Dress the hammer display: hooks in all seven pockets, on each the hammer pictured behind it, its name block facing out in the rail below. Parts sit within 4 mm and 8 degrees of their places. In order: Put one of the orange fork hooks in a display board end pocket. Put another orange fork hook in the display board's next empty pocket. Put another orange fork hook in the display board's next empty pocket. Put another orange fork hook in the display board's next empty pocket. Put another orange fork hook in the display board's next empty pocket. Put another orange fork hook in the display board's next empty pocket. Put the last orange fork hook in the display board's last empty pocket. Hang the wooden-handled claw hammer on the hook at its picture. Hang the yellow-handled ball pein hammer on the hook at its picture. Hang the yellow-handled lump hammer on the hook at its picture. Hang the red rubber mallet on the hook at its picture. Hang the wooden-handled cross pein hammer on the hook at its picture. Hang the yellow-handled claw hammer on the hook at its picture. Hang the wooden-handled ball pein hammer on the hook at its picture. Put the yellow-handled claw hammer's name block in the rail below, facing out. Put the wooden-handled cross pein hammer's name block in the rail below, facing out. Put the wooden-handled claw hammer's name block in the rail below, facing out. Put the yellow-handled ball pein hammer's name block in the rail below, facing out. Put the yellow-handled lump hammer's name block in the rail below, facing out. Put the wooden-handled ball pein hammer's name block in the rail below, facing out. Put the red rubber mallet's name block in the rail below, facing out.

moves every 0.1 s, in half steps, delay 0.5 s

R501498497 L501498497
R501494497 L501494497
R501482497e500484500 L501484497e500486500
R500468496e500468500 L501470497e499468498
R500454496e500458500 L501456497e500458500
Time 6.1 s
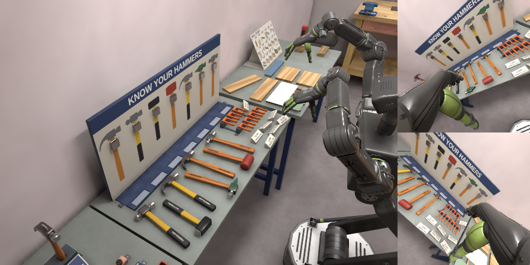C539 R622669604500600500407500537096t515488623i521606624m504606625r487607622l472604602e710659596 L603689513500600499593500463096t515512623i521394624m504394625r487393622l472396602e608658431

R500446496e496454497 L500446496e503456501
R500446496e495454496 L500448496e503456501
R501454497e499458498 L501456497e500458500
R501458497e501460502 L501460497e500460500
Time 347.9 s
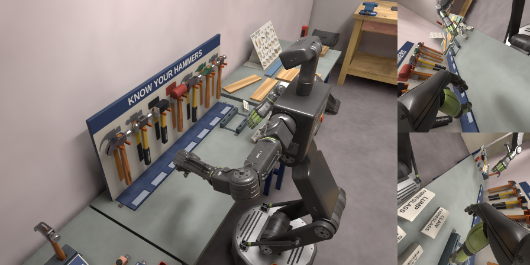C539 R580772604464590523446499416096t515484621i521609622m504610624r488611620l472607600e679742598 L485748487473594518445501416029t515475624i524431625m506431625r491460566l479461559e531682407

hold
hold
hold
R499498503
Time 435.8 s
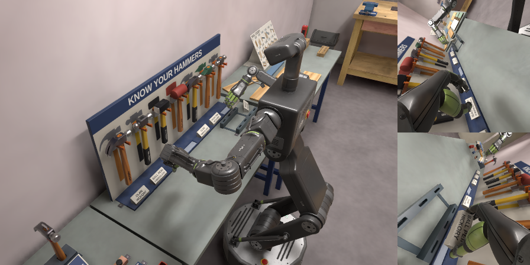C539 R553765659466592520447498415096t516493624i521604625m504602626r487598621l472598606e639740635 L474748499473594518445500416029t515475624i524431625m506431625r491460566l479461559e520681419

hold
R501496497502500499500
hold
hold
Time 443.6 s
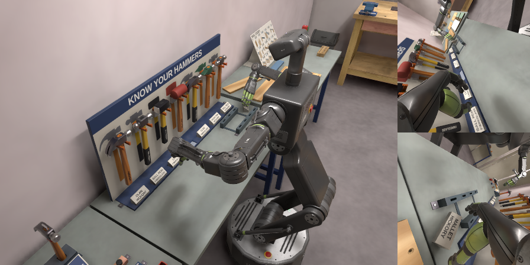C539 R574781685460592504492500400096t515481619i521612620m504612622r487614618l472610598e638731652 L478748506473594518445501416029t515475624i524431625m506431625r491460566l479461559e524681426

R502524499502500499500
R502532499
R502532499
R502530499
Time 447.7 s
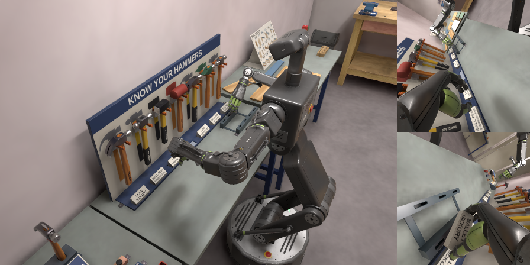C539 R548773652461592510479502402096t515490624i522601625m504601625r487592621l473593608e635741644 L478748506473594518445501416029t515475624i524431625m506431625r491460566l479461559e524681426

R433498418501510502500
R433498420498512501500
R433498418498512501500e434522455
R433500418500510500500e432520452
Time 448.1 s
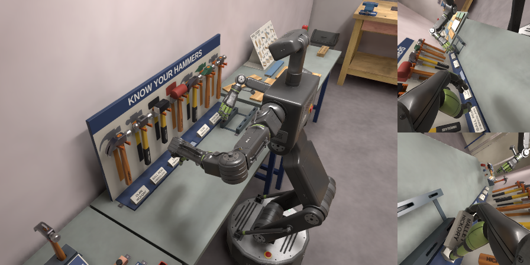C539 R533774634462592513471501404096t515490624i522601625m504601625r487592621l473593608e625747639 L478749506473594518445501416029t515475624i524431625m506431625r491460566l479461559e524681426

R431500419500510500500e431514450
R431500419500512500500
R429500420498512501500e432498461
R429502420498512501500e432482481
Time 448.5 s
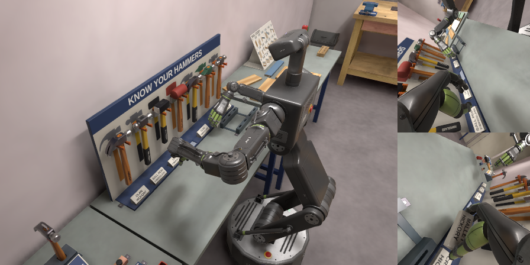C539 R517774616463592516463502407096t516490624i522601625m504601625r487592621l473593607e611752631 L478749506473594518445501416029t515475624i524431625m506431625r491460566l479461559e524681426

R430506426500512500500e430470496
R433510436500512500500e433470488
R439524457498510501500t500531504i499480502e448482473
R451536480498506501500
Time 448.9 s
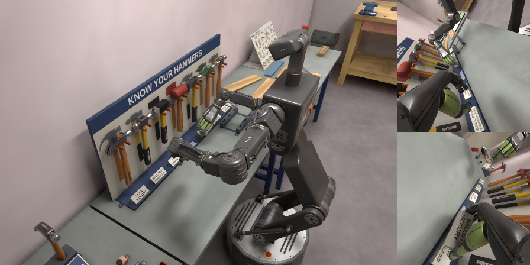C539 R502775598466592519455502411096t516490624i522601625m504601625r487592621l473593607e596754621 L478749506473594518445501416029t515475624i524431625m506431625r491460566l479461559e524681426

R468540499
R482534509
R494520510
hold
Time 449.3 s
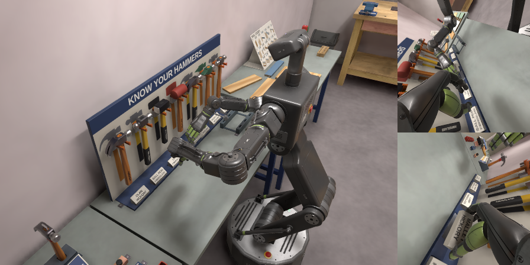C539 R486778585468592522448502415096t516490624i521601625m504601625r487592621l473593607e582748617 L478749506473594518445501416029t515475624i524431625m506431625r491460566l479461559e524681426

hold
hold
hold
hold
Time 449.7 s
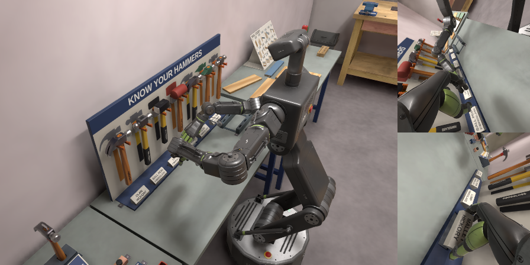C539 R481786585468592522447502415096t516490624i521601624m504601625r487592621l473593607e579747614 L478749506473594518445501416029t515475624i524431625m506431625r491460566l479461559e524681426

hold
R503506496510502511500t499531503
R502512495516504519500
R503516494514504518500
R505514497509502513500
R504510500
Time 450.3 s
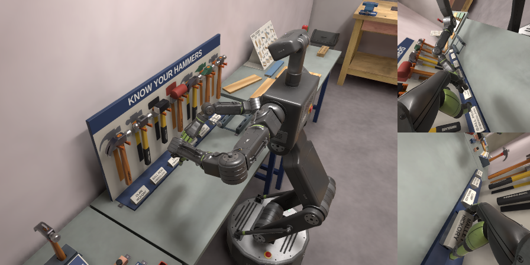C539 R481786585468592522447502415096t516490624i521601624m504601625r487592621l473593607e579748615 L478749506473594518445501416029t515475624i524431625m506431625r491460566l479461559e524681426

R504506500
R504500498499498498500
R505498497497498495500
R501500502491500487500
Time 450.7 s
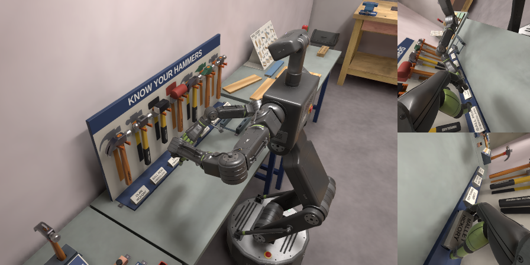C539 R481789584458585532444504417095t514491624i521601624m504601625r487592621l473593607e584751613 L478749506473594518445501416029t515475624i524431625m506431625r491460566l479461559e524681426

R497502504486500482500
R499500503491500487500
hold
hold
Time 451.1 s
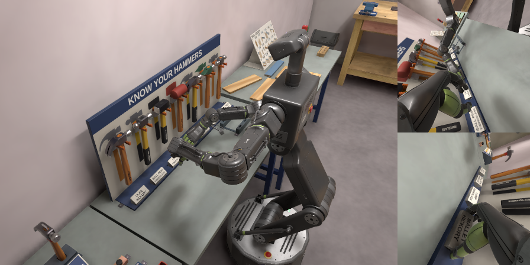C539 R481790584459586531445504416095t514491624i521601624m504601625r487592621l473593607e584751613 L478749506473594518445501416029t515475624i524431625m506431625r491460566l479461559e524681426

Rt501522503i500485502m500491500
R503496501t500507502i500495501m500497500
Rt500499500i500501500m500501500r500501500l500501500
Rt500498499i500503500m500503500r500504500l500502499
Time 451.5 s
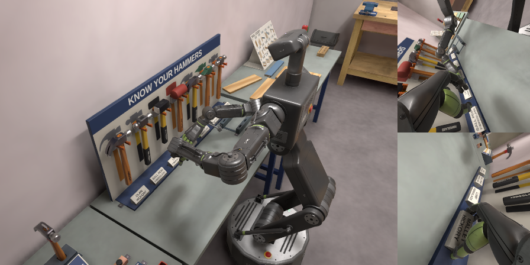C539 R481791585467591526445504416095t514491624i521601624m504601625r487592621l473593607e580749613 L478749506473594518445501416029t515475624i524431625m506431625r491460566l479461559e524681426

R502496499t500497499i500504500m500505500r500506500l500505498
R502492499t500489494i500512495m500511496r500520497l500513493
R507478496t501490495i500510495m500509497l499518489
R515462494t501496497i500507496r500512497l499512492
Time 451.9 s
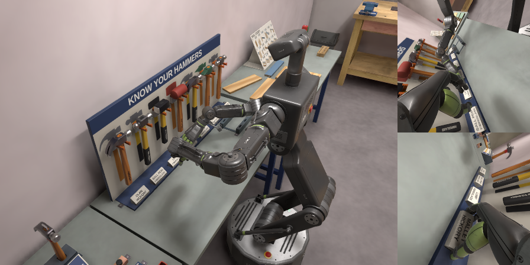C539 R481791585467591526445504416096t514489623i521602624m504602625r487592621l473594607e580749613 L478749506473594518445501416029t515475624i524431625m506431625r491460566l479461559e524681426

R520450492t501501500i500504497m501501499
R525444487
R542444476499500503500
R559448465500498504500
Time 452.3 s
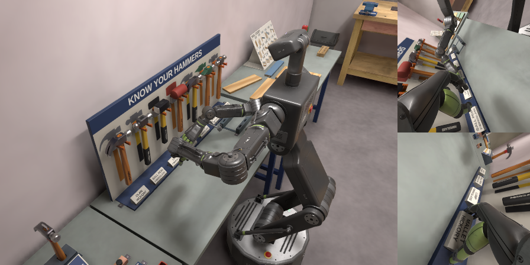C539 R481789584467591526445504416096t514480619i521611622m503612622r487610619l473606601e580749613 L478749506473594518445501416029t515475624i524431625m506431625r491460566l479461559e524681426

R573454458499498503500
R578456455496498502500
R574460457495498498500
R564464462495498496500
